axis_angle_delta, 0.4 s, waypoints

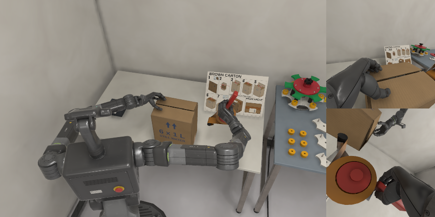R 324 -665 1148, 91 -42 2, 41 89 21, 16, tips 15 29 124, 20 61 125, 4 60 126, -12 58 120, -28 58 109. L 486 -305 1055, -18 -70 -70, -89 41 -19, 61, tips 19 -11 125, 21 -85 126, 4 -88 126, -12 -97 121, -25 -91 108. Base. Camera -660 -279 2228, 69 -2 -73, -10 -99 -7

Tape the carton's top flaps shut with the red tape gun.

right position: 0.0 -0.1 0.0; rotation: 0.25 0.97 0.02 0.1; gripper: 0.1; thumb: 0.1 3.0 -1.2; index: 0.0 -1.6 -0.7; middle: 0.1 -0.7 -0.3; ring: 0.1 -0.4 -0.2; little: 0.0 0.0 0.0
left position: -0.1 -0.2 -1.1; rotation: 0.41 0.85 0.33 0.7; gripper: 4.1; thumb: -0.3 -1.4 -0.2; index: 0.0 0.9 -0.1; middle: 0.0 0.8 -0.1; ring: -0.1 0.3 0.1; little: -0.2 0.2 0.1
base: 0.0 0.0 0.0
